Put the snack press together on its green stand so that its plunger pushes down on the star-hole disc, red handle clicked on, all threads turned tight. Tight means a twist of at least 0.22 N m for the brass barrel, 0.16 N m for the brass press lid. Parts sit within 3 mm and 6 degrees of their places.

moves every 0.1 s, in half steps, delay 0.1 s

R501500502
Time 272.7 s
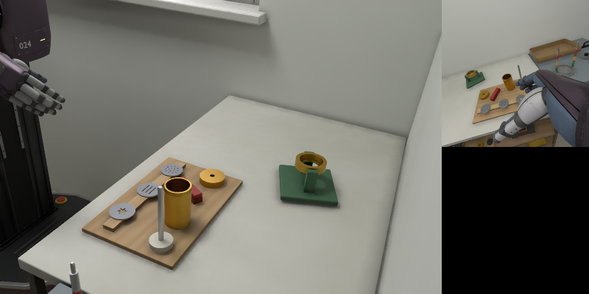C529 R422579441560562551559510420081t513490603i518589604m503590605r489590602l476588586e325588441

B503500503
B512502512
B525504524
B539507536
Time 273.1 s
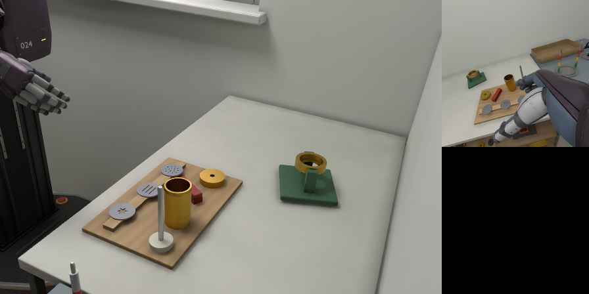C529 R426579442559561553561509421081t513490603i518589604m503590605r489590602l476588586e328588440

B549509545
B557511554
B562512559
B566513563
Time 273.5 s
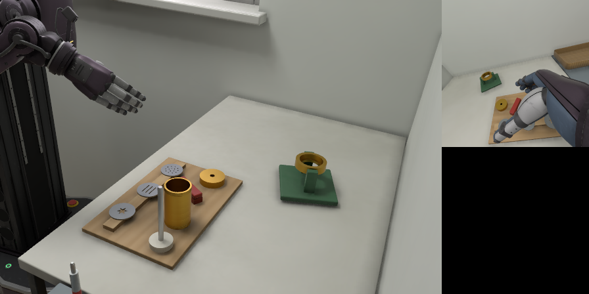C529 R462579449551562560571510430081t513490603i518589604m503590605r489590602l476588586e361588435

B565512562
B562512559
B558511555
B550510548
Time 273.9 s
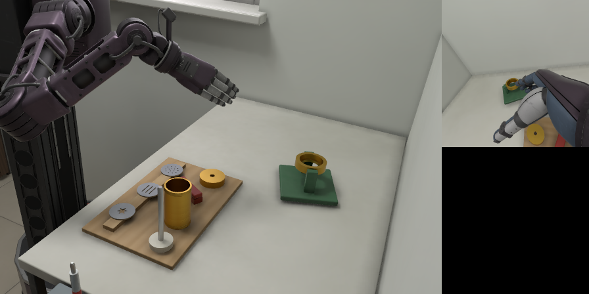C529 R506579466539562568582510444081t513490603i518589604m503590605r489590602l476588586e409588434

R497496503 B541507539
B529505528
B517503516
hold
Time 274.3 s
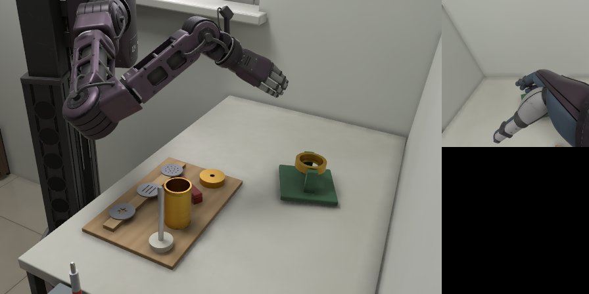C529 R531579479532562572587510453081t513490603i518589604m503590605r489590602l476588586e441588438

hold
hold
hold
hold
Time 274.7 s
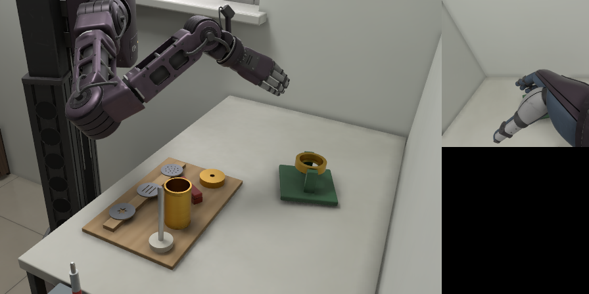C529 R530579480532562572588510453081t513490603i518589604m503590605r489590602l476588586e443588439

hold
hold
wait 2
Rr500495501l500499500
Ri501500500m501500500r500472498l501485506
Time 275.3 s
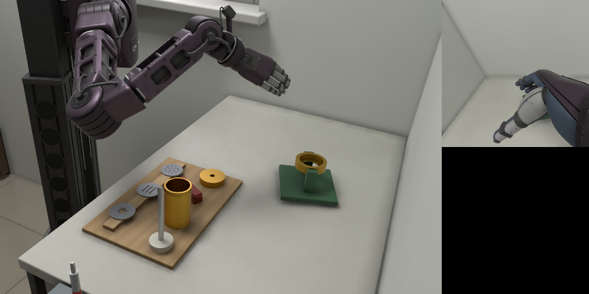C529 R531579480532562572588510453081t513490603i518589604m503590605r489590602l476588586e443588439

Ri502500500m502500500r501448478l504459500
Rr502453460l506447479
Rr501474458l504463462
Rr501493477l501486466
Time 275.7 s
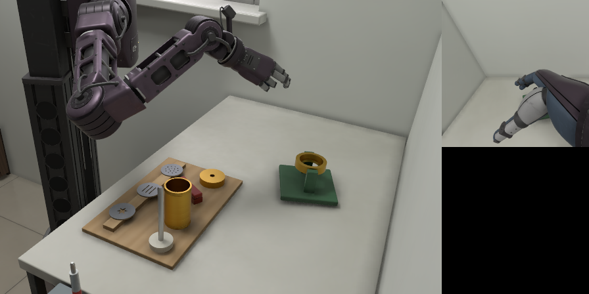C529 R531579480532562572588510453081t513490603i520589604m505590605r491536573l482538578e443588439

Rl501499484
Rr500500496l501500495
R489502500498500501500t500510501i500492501m500490500l501500497
R468506495493500503500e470496495
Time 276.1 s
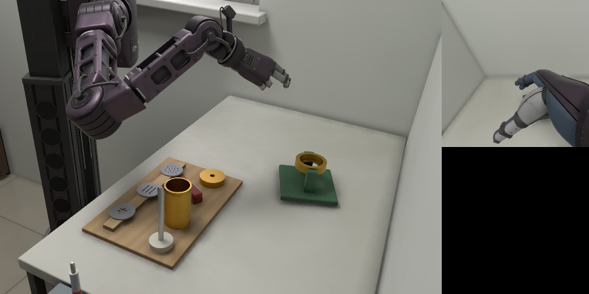C529 R531579480532562572588510453081t513490603i520589604m505589605r492533558l482532552e443588439

R442510491487498505500t500507501m500495500e450494492
R418514483480496508500t500503500m500499500r500500499l500500499e431500493
R402520474476496510500t500513501i500493501m500493500r500500498l500500498e423514502
R396524466473496513500t500504500i500498500m500498500r500500499l500500499e417518507
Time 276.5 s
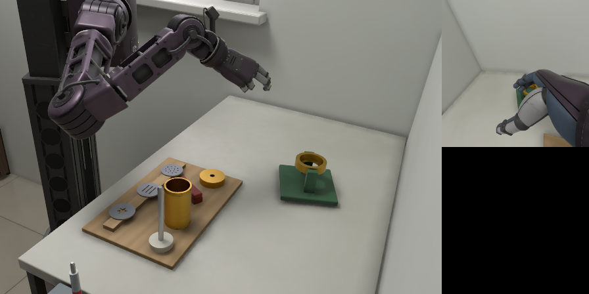C529 R519582477529569566588508453069t513499605i520581605m505581605r492533556l482533550e435588438

R398526459473498513500t500498500e410514512
R400528454473496513500r500500501l500500501e400500514
R402530448472496511500e389490518
R405530445472496511500i500501500e392486526
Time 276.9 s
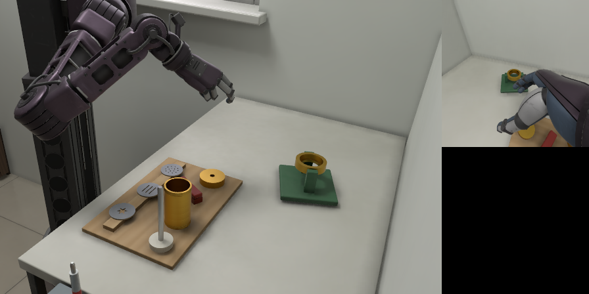C529 R499587468522582553588506453066t513501605i520579605m505579605r492533555l482533550e418591440

R409532439473498513500e397486532
R412534436473498513500e401486539
R417536432473498513500e407480541
R422538428472498511500e419486545
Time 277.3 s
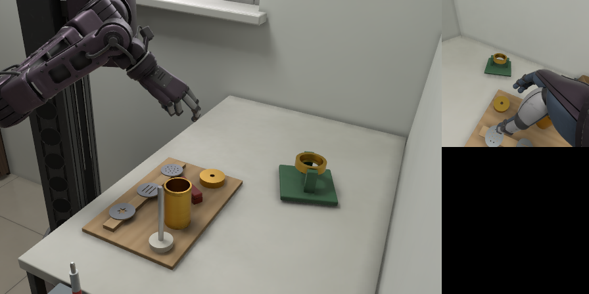C529 R481594455516591538588504454067t513500605i520580605m505579605r492533556l482533550e398588445

R427540426472498511500
R433542423474498510500
R439546421475498512500
R445550421475500512500
